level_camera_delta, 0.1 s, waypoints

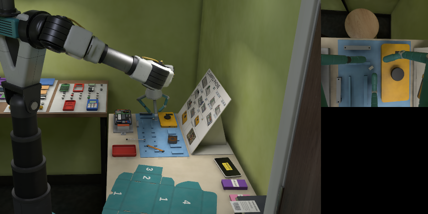R 9 868 1891, 7 95 30, 92 5 -38, 46, tips 0 -29 168, 26 15 168, -26 15 167. Base. Camera 1677, 2 39 92, 100 -4 0

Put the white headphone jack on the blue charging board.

R500500499500500500499t500500500i499500500m500500500 B500500500
